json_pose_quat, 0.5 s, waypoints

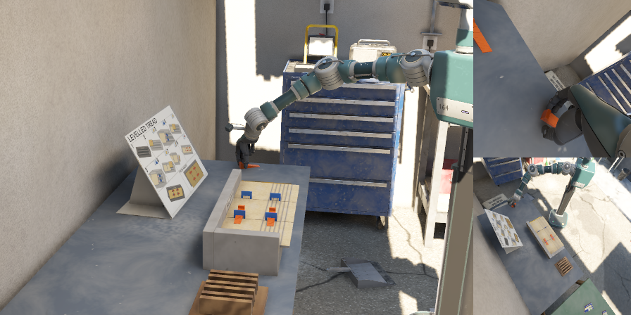R 364 -722 19, 2 6 -100, -30 -95 -7, 32, tips 15 22 124, 23 68 126, 6 70 125, -10 40 66, -22 39 60. Base. Camera 1738 1068 809, -57 -76 -32, -80 60 1
{"arm": {"position": [0.364, -0.722, 0.019], "rotation": [0.033, -0.988, 0.153, -0.007], "gripper": 0.032, "thumb": [0.015, 0.022, 0.124], "index": [0.023, 0.068, 0.126], "middle": [0.006, 0.070, 0.125], "ring": [-0.010, 0.040, 0.066], "little": [-0.022, 0.039, 0.060]}, "base": [0.000, 0.000, 0.000]}

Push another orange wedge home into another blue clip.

{"arm": {"position": [0.364, -0.722, 0.016], "rotation": [0.032, -0.988, 0.154, -0.007], "gripper": 0.015, "thumb": [0.015, 0.029, 0.124], "index": [0.024, 0.056, 0.125], "middle": [0.006, 0.060, 0.125], "little": [-0.021, 0.039, 0.060]}}
